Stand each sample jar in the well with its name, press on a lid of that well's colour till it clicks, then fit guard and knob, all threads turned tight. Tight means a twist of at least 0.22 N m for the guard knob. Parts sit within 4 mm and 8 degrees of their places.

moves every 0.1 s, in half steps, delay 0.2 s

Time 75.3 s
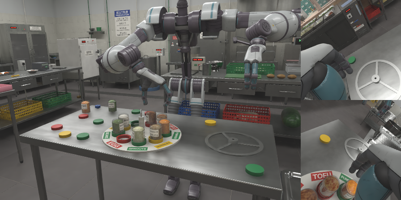C516 R502575521500600499597500475080t521508653i530608655m505608655e426534626 L608552501500600500537500593075t521490653i530394655m506394655e712480593

R430510592503502499500
R431508590503502499500
R430508592
R430508592502502501500e448478602
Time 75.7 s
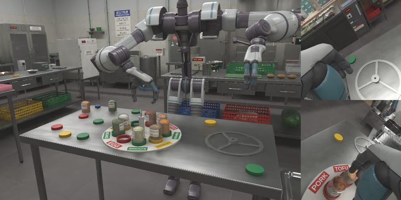C516 R488575540500600499596500473080t521508653i530608655m505608655e413534647 L608552501500600500537500593075t521490653i530394655m506394655e712480593

R431506590502504501500e452470603
R431508590503504499500e458468604
R431506590e461462605
R430510592503502499500
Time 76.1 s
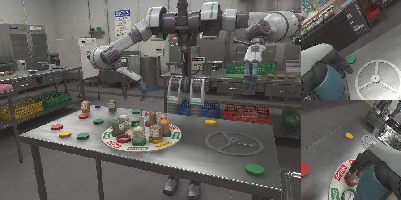C516 R473577560499600499595500470080t521508653i530608655m505608655e403529669 L608552501500600500537500593075t521490653i530394655m506394655e712480593

R430508592502502501500
R431506590502504501500
R433506591
R433508591500502500500
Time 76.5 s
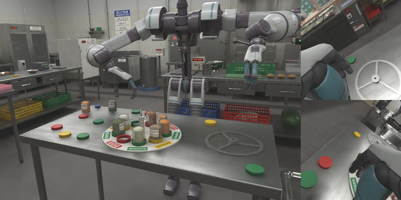C516 R458578579500600500595500469080t521508653i530608655m505608655e397519692 L608552501500600500537500593075t521490653i530394655m506394655e712480593

R431508590500502500500
R434510587
R440514579503502499500
R457520555
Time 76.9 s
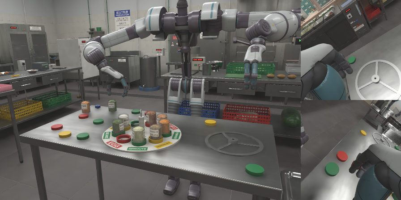C516 R444580598500600499594500467080t521508653i530608655m505608655e394503712 L608552501500600500537500593075t521490653i530394655m506394655e712480593

R472524534502502501500
R487518514
hold
hold
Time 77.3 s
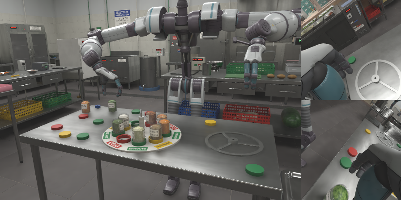C516 R436584609500600500594500465080t521508653i530608655m505608655e394495719 L608552501500600500537500593075t521490653i530394655m506394655e712480593

hold
R502512501t500503500i500499500m500498500
R503526503t500507500i500496500m500495500
R503540503
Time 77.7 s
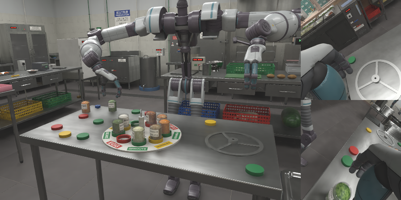C516 R436584609500600500594500465080t521508653i530608655m505608655e394496718 L608552501500600500537500593075t521490653i530394655m506394655e712480593

R502544501t500505500i500495500m500495500
R502542501t500504500i500495500m500495500
R500536500t500504500i500495500m500495500
R500528500t500504500i500495500m500495500
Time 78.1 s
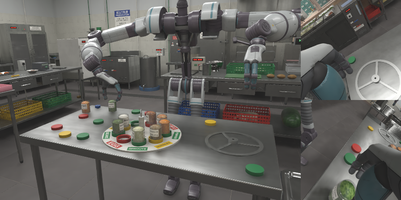C516 R436593609500600500594500465068t521514653i530603655m505602655e394500717 L608552501500600500537500593075t521490653i530394655m506394655e712480593

R500518500t500504500i500495500m500495500e500502496
R500508500t500503500i500495500m500495500
Rt500504500i500495500m500495500
Ri500495500m500495500
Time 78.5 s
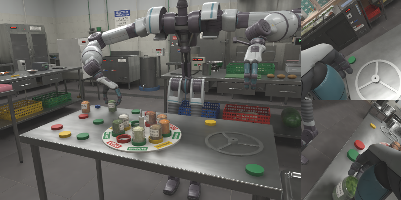C516 R436598609500600500594500466057t521519653i530597655m506596655e395502716 L608552501500600500537500593075t521490653i530394655m506394655e712480593

Rt500504500i500494500m500495500
Rt500499500i500494500m500495500
Ri499500500m500498500
Rt501513498i499492498m500497498
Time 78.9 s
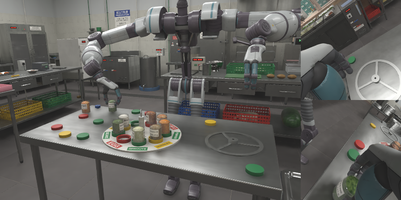C516 R436598609500600500594500465050t521521653i530592655m506590655e395502716 L608552501500600500537500593075t521490653i530394655m506394655e712480593

Rt502528495i499485497m500494498
R500498500t503537490i500478494m501490496
R505484493500502500500t503535491i500478494
R510470481500506500500t503535491i500475494m501487497
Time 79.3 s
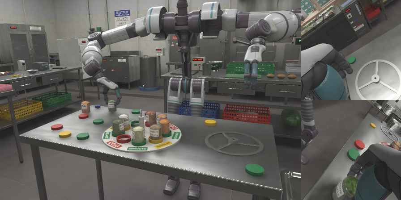C516 R436598609500600500594501465046t521523653i530590655m505589654e395502716 L608552501500600500537500593075t521490653i530394655m506394655e712480593

R525464456500516500500
R539468434500524500500
R551474415498530499500
R556478404498534499500
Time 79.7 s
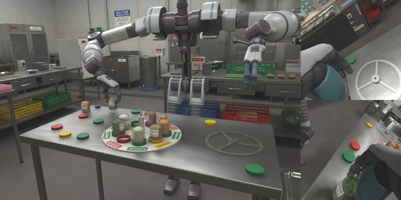C516 R440592603500600501591501458045t521524653i531589655m506588655e394504713 L608552501500600500537500593075t521490653i530394655m506394655e712480593

R560482401498536499500
R560480401498536499500
R558480401497536501500
R558480399497536501500
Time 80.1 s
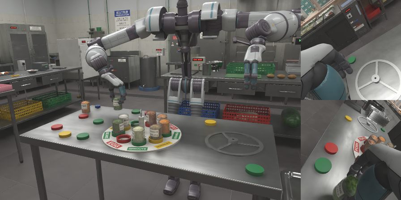C516 R452588584500600501578501437045t522524653i531589655m506588655e396517701 L608552501500600500537500593075t521490653i530394655m506394655e712480593

R560482400497536501500
R560482401498536499500
R560482401498536499500e534554406
R560486401497536501500
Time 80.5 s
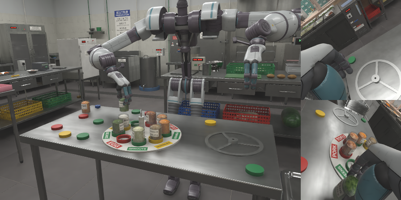C516 R464584563500600501559501419045t522524653i531589655m506588655e402530683 L608552501500600500537500593075t521490653i530394655m506394655e712480593

R557498407499534502500
R551510417499530502500
R534524441497522501500
R520530467497514501500
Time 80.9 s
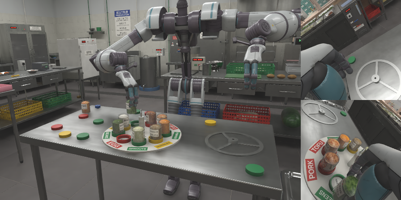C516 R476582543501600501537501407045t522524653i531589655m506588655e411541663 L608552501500600500537500593075t521490653i530394655m506394655e712480593

R507522488
hold
hold
R499502502
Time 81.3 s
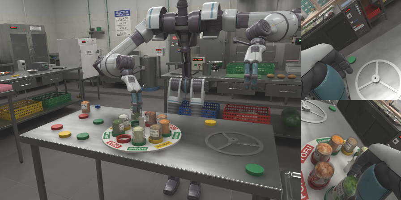C516 R480587536500600500528500404045t522524653i531589655m506588655e415545659 L608552501500600500537500593075t521490653i530394655m506394655e712480593

hold
hold
R501500503
R502502505
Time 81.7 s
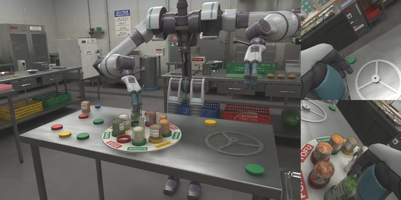C516 R480587536500600500529500404045t522524653i531589655m506588655e415545660 L608552501500600500537500593075t521490653i530394655m506394655e712480593

R503504508
R503508508
R502516505
R501524503
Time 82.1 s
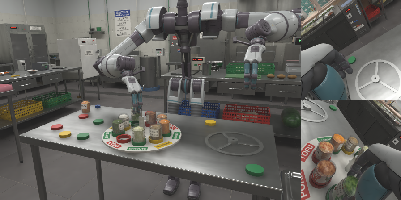C516 R480588537500600500529500404045t522524653i531589655m506588655e415545661 L608552501500600500537500593075t521490653i530394655m506394655e712480593

R502528501
R500528500
R500522500
R500518500
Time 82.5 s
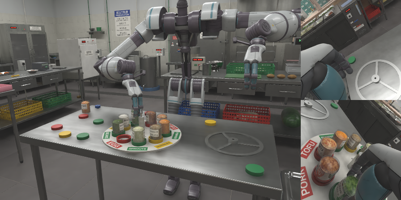C516 R481594538500600500529500404045t521524653i531589655m506588655e416547662 L608552501500600500537500593075t521490653i530394655m506394655e712480593

R500510500
R499506502
hold
hold
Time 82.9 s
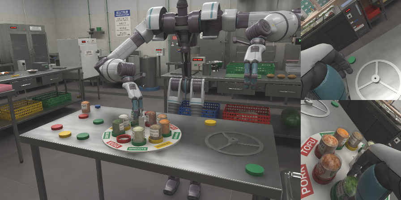C516 R481596538500600500529500404045t521524653i531589655m506588655e417548662 L608552501500600500537500593075t521490653i530394655m506394655e712480593

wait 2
Rt503527494i499482495m500491497
R499504502t501509499i499494499m500497499
Rt500499500i500501500m500501500
hold
Rt500499500
R500502500i500501500m500501500
R500498500t500497500i500502500m500503500
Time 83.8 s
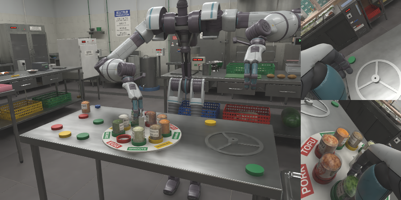C516 R480596538500600500529500404050t521521653i531592655m506590655e417548662 L608552501500600500537500593075t521490653i530394655m506394655e712480593

R500490500t500494500i500507500m500508500
R499476502t500492500i499510500m500511500
R497462503500502500500t500491500i499510500m500511500
R491448507500506500500t500491500i499509500m500510500
R480440516500510500500i500507500m500507500
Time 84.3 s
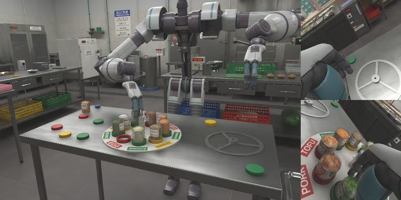C516 R480593538500600500528500404065t521515653i530600655m505600655e416547662 L608552501500600500537500593075t521490653i530394655m506394655e712480593

R466452529500516500500e473472528
R447470543500524500500
R432488553500532500500
R424496561500538500500
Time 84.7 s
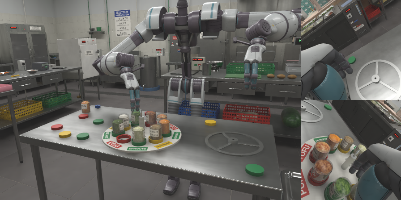C516 R475582542500600500519500402080t521508653i530608655m505608655e411541668 L608552501500600500537500593075t521490653i530394655m506394655e712480593

R420500564500540500500
R419500563502540501500
R419500563502538501500
R421500562502538501500
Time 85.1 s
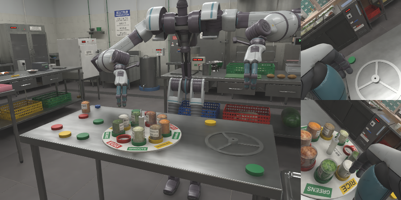C516 R459581555500600499492499400080t521508653i530608655m505608655e406537685 L608552501500600500537500593075t521490653i530394655m506394655e712480593

R420500564500540500500e479458569
R419500563500540500500e481452566
R419500563502538501500e482452562
R419500561502538501500e486452559
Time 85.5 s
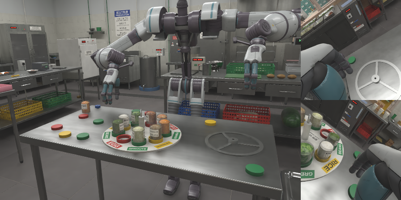C516 R442581568500600499464500407080t521508653i530608655m505608655e401529700 L608552501500600500537500593075t521490653i530394655m506394655e712480593

R420502564502538501500e485448555
R421498562501540503500e485442550
R420502564501540503500e488442547
R419498561500538500500
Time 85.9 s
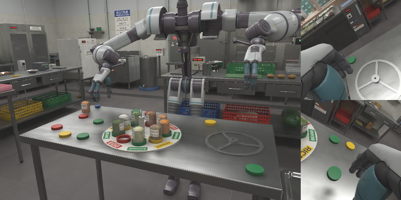C516 R425581581500600500439500421080t521508653i530608655m505608655e398517712 L608552501500600500537500593075t521490653i530394655m506394655e712480593

R420502564502538501500
R420500564502538501500
R425502559502538501500
R430506553500534500500
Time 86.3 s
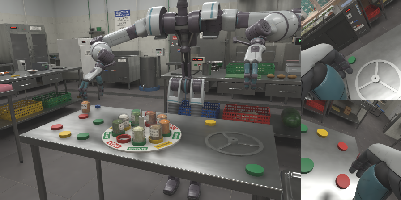C516 R408581595500600500419500441081t521508653i530608655m505608655e396503721 L608552501500600500537500593075t521490653i530394655m506394655e712480593

R448516541502526501500
R465520526502516501500
R485516511
R495506502499502502500
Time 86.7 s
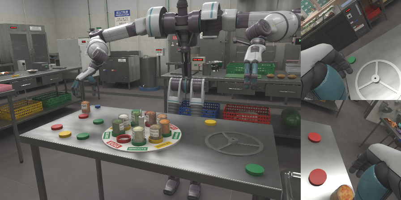C516 R395583605500600500408500460081t521508653i530608655m505608655e395495725 L608552501500600500537500593075t521490653i530394655m506394655e712480593

hold
hold
R504512500t500503500m500498500
R508526501t500506500i500497500m500495500
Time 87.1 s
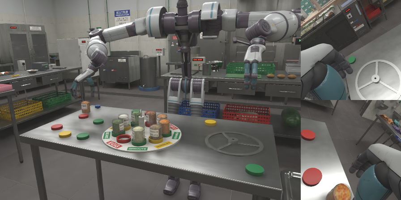C516 R393584606500600499407500462081t521508653i530608655m505608655e395495725 L608552501500600500537500593075t521490653i530394655m506394655e712480593

R508540501
R506544501t500505500m500495500
R503544499t500504500i500497500m500495500
R500538500t500504500i500497500m500495500
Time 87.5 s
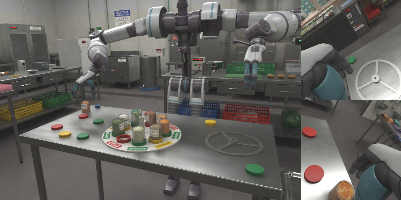C516 R395590606500600500407500462072t521513653i530606655m505604655e397501724 L608552501500600500537500593075t521490653i530394655m506394655e712480593

R500528500i500497500m500494500
R500516500t500503500i500496500m500494500
R500508500t500503500m500494500
Rt500504500i500496500m500494500
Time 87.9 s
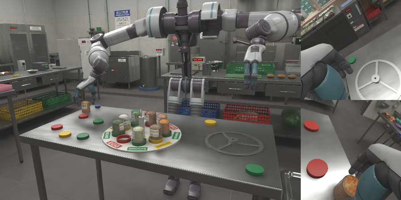C516 R395597606500600500408500462063t521517653i530603655m506597655e398506724 L608552501500600500537500593075t521490653i530394655m506394655e712480593

Rt500504500i500495500m500499500
Rt500504500i500495500
Rt500504500i500494500
Rt500504500i500494500
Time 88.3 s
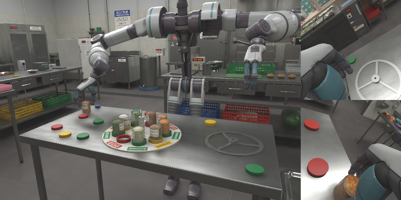C516 R395598606500600500408499462054t521521653i530597655m506592655e398506724 L608552501500600500537500593075t521490653i530394655m506394655e712480593

Rt500499500i500493500
Rt500505499i500495499m500497499
Rt502519496i500488497m500492498
Rt503533492i499481495m501489497
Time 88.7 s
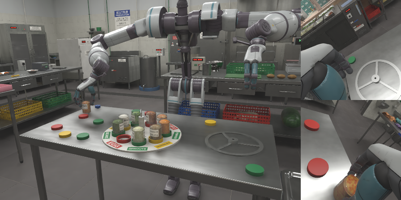C516 R395598606500600500408499462051t521522653i530592655m505594655e398506724 L608552501500600500537500593075t521490653i530394655m506394655e712480593

R500498500t504535490i499478494m501490497
R504484495t504535490i499476494m501489497
R507468488
R520454467500496500500e497508481
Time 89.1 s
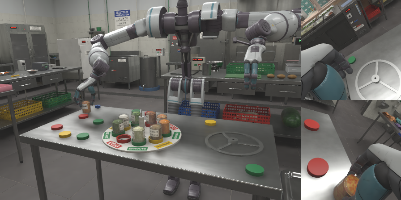C516 R395598606500600500407500462045t521525653i530592655m506590654e398506724 L608552501500600500537500593075t521490653i530394655m506394655e712480593

R534450445500494500500
R549458427503492499500
R556468415503490499500
R559476408500490500500
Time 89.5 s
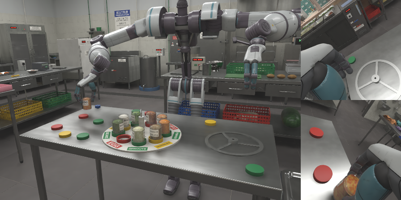C516 R400589597500600499409499460045t521526653i530592655m506590654e398513718 L608552501500600500537500593075t521490653i530394655m506394655e712480593

R560478406499490502500
R560478406500490500500e523572405
R562476407500490500500e523558401
R559476408498490499500e525550402
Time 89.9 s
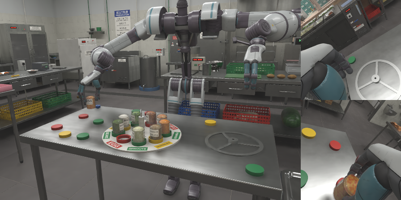C516 R413584578500600500412500453045t521526653i530592655m506590654e403532699 L608552501500600500537500593075t521490653i530394655m506394655e712480593

R561478409498490499500e527544401
R559478408500490500500e531538398
R560476406499490502500e533530397
R559478408498490499500e534522399
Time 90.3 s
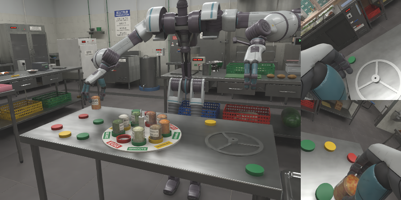C516 R425579559500600500415500447045t521526653i530592655m506590654e409541678 L608552501500600500537500593075t521490653i530394655m506394655e712480593

R561480409498490499500e535516402
R559478408498492499500e538510401
R561478409499490502500
R561484409499490502500
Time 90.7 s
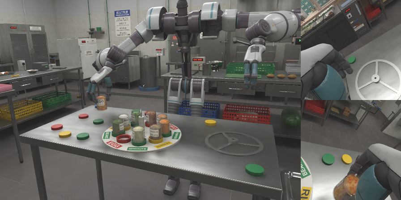C516 R438574539500600500419500441045t521526653i530592655m506590654e416545657 L608552501500600500537500593075t521490653i530394655m506394655e712480593

R562490407498490499500
R560494406498490499500
R560498406498490499500e550492415
R562500407497490501500e551488417
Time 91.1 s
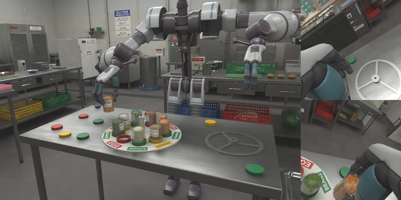C516 R451571519500600500424500435045t521526653i530592655m506590654e427546637 L608552501500600500537500593075t521490653i530394655m506394655e712480593

R558502410497490501500e553486422
R552512420498492499500e549492436
R541524435498494499500
R530550454498494499500
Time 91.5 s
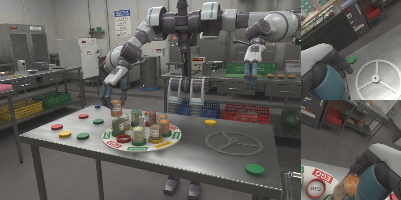C516 R463572500500600501429500430045t521526653i530592655m506590654e438543620 L608552501500600500537500593075t521490653i530394655m506394655e712480593

R520566469
R508568486
R502550494497500501500
R498526499
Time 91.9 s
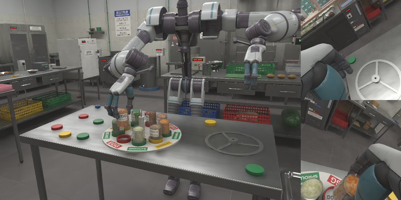C516 R470583491500600501431501428045t521526653i530592655m506590654e445546616 L608552501500600500537500593075t521490653i530394655m506394655e712480593

hold
hold
hold
R499506502
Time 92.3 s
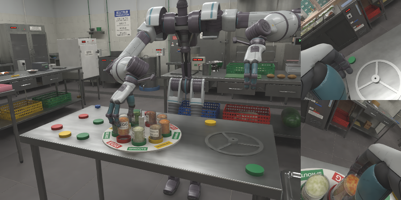C516 R470588490500600500431500428045t521526653i530592655m506590654e446547617 L608552501500600500537500593075t521490653i530394655m506394655e712480593

R499510502
R501518503e497500503
R501522503
R499526502
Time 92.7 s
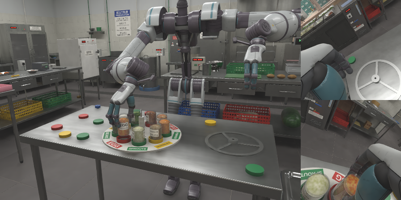C516 R470589490500600500431500428045t521526653i530592655m506590654e446548617 L608552501500600500537500593075t521490653i530394655m506394655e712480593

R499526502
R500522500
R501524503
R502514501
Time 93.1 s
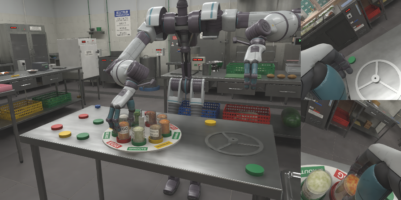C516 R469594490500600499431499428045t521526653i530592655m506590654e446549618 L608552501500600500537500593075t521490653i530394655m506394655e712480593

hold
hold
R502504501
hold
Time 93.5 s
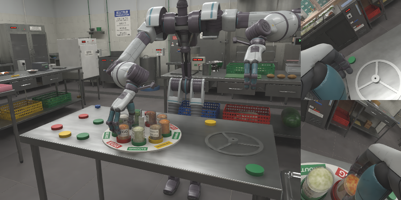C516 R469596490499600499431499428045t521526653i530592655m506590654e447549619 L608552501500600500537500593075t521490653i530394655m506394655e712480593

hold
Rt502518497i500488498m500494499
R502502501t500499500i500499500m500499500
Ri500501500m500501500
hold
Rt500500499i500501500m500501500
R502500501t500499500m500501500
R502496501t500495500i500504500m500505500
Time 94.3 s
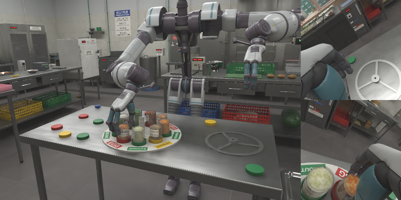C516 R469596491499600500431499428050t521524652i530595655m506593654e447549619 L608552501500600500537500593075t521490653i530394655m506394655e712480593

R502490501t500491501i499508500m500509500
R497478501t500490500i499512499m500513499
R495466502500498500500t500490501i500511500m500511500
R485450504500496500500t500491500i500509500m500509500
R475442509500494500500i500503500m500504500
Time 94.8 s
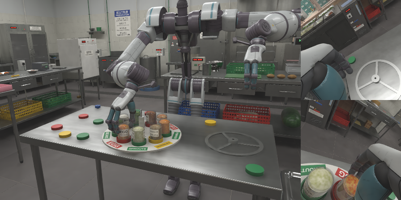C516 R469593491500600499431499428069t521515653i529604654m505604654e446548618 L608552501500600500537500593075t521490653i530394655m506394655e712480593

R453450513501492498500e456474516
R436468518503486499500i500499500
R414484524502482501500
R402498530500480500500
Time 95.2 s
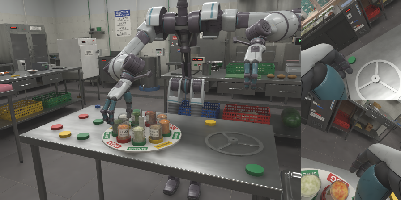C516 R462583493500600500435500424082t521507653i530609654m505609654e437544622 L608552501500600500537500593075t521490653i530394655m506394655e712480593

R397508532499480497500e436484564
R397514532499478497500
R400528529500480500500
R408546528500482500500
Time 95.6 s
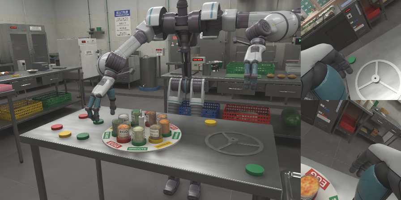C516 R442583499500600500447500415082t521507653i530609655m505609654e424541634 L608552501500600500537500593075t521490653i530394655m506394655e712480593

R418556524500482500500
R429554519498484499500
R451546514498490499500
R472538510500496500500e494500513
